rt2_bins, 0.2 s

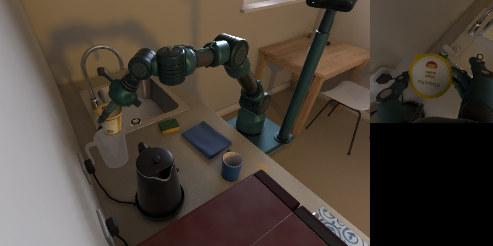R 744 -61 1179, 44 -44 -78, -74 -67 -4, 84, tips 0 -56 144, 35 83 142, 12 47 146, -12 45 146, -35 83 142. Camera 854 626 1652, -40 -65 -64, -84 53 -1

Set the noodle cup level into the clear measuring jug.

0 143 124 106 130 132 128 115 128 128 128 128 128 128 128 128 128 128 128 128 128 128 128
